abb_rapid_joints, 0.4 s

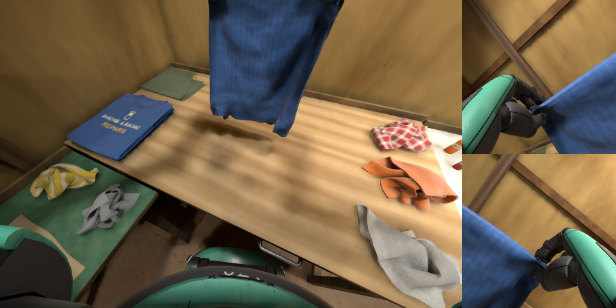R joints 116 48 -78 127 38 -93 78, 523 -123 1233, 64 -8 -77, 76 -11 64, 2, tips 17 43 122, 20 61 126, 5 59 126, -13 52 122, -27 53 109. L joints 133 50 -103 114 48 -52 73, 591 90 1227, 62 -14 -77, -75 18 -63, 2, tips 16 -41 123, 25 -57 127, 3 -59 127, -12 -49 122, -28 -51 109. Torso joints 238. Base. Head 6 46. Camera 135 8 1281, 59 7 -80, 10 -99 -1
T_ROB_R: MoveAbsJ [115.8,48.4,-77.5,126.8,38.5,-93.3,77.7], vmax, fine, tool0;
T_ROB_R: g_MoveTo 1.6;
T_ROB_R: Set_thumb [17.1,43.1,122.2];
T_ROB_R: Set_index [20.5,60.8,126.5];
T_ROB_R: Set_middle [4.7,58.7,125.8];
T_ROB_R: Set_ring [-13.0,52.2,122.3];
T_ROB_R: Set_little [-27.3,52.6,109.0];
T_ROB_L: MoveAbsJ [133.1,50.2,-102.7,114.2,47.6,-52.5,72.7], vmax, fine, tool0;
T_ROB_L: g_MoveTo 2.1;
T_ROB_L: Set_thumb [15.6,-41.2,123.0];
T_ROB_L: Set_index [24.7,-57.2,126.5];
T_ROB_L: Set_middle [2.6,-59.3,126.7];
T_ROB_L: Set_ring [-12.5,-48.9,121.8];
T_ROB_L: Set_little [-27.8,-50.9,109.1];
Set_torso [238.1];
Set_base [0.0,0.0,0.0];
Set_head [5.8,45.8];

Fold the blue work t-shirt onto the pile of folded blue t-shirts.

T_ROB_R: MoveAbsJ [115.8,49.5,-77.2,127.5,38.7,-93.8,77.7], vmax, fine, tool0;
T_ROB_R: g_MoveTo 0.0;
T_ROB_R: Set_thumb [19.8,70.5,107.4];
T_ROB_R: Set_index [19.6,38.9,117.5];
T_ROB_R: Set_middle [4.5,48.0,120.8];
T_ROB_R: Set_ring [-12.5,51.4,121.2];
T_ROB_R: Set_little [-27.2,52.6,109.0];
T_ROB_L: MoveAbsJ [132.6,49.2,-102.3,113.9,47.1,-52.3,73.0], vmax, fine, tool0;
T_ROB_L: g_MoveTo 0.0;
T_ROB_L: Set_thumb [19.2,-72.1,106.9];
T_ROB_L: Set_index [19.6,-35.6,117.1];
T_ROB_L: Set_middle [4.3,-45.4,119.8];
T_ROB_L: Set_ring [-12.5,-48.8,121.9];
T_ROB_L: Set_little [-27.7,-50.9,109.1];
Set_base [1.0,1.0,0.6];
